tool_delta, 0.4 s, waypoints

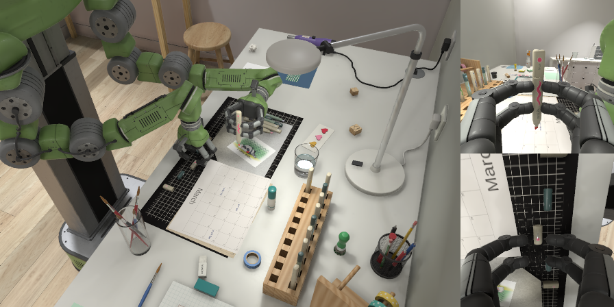R -145 947 857, 0 100 0, -88 0 47, 24, tips 18 -20 130, 18 20 130, -18 21 131, -18 -20 131. L -8 786 813, -40 0 -92, -92 -2 40, 8, tips 18 12 130, 18 -12 129, -18 -12 130, -18 13 130. Base. Camera 973, -3 73 68, 100 4 0

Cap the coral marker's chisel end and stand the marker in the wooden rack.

R501502518500500502501t500500500i500501500m500500500r500500500 L499563429519500501492t500487492i500522484m500522486r500476483 B500501500
